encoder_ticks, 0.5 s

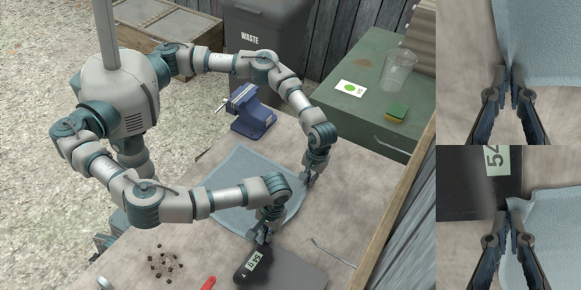R joints 99 19 -98 67 -84 86 -37, 611 -105 39, 0 -1 -100, -99 10 0, 4. L joints 101 20 -109 58 -75 80 -60, 641 164 18, 0 0 -100, -99 11 0, 5. Torso joints 310. Base. Camera 782 -669 1001, -36 60 -72, 86 51 0
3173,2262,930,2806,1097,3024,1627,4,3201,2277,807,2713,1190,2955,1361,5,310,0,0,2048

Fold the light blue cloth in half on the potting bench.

3194,2274,938,2832,1105,3042,1642,0,3236,2289,791,2745,1212,2960,1373,6,308,0,0,2048
